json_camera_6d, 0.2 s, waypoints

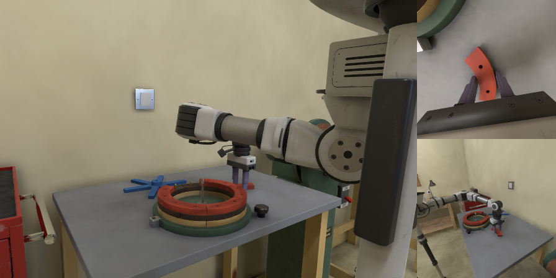R 121 179 1061, -2 99 15, -60 -13 79, 40. Base. Camera 351, 3 -99 -15
{"arm": {"position": [0.121, 0.179, 1.061], "rotation": [-0.796, 0.070, -0.601, -0.604, -0.133, 0.786], "gripper": 0.040}, "base": [0.000, 0.000, 0.000]}

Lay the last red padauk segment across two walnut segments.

{"arm": {"position": [0.121, 0.178, 1.061], "rotation": [-0.796, 0.070, -0.601, -0.604, -0.133, 0.785], "gripper": 0.000}, "base": [0.000, 0.000, 0.000]}
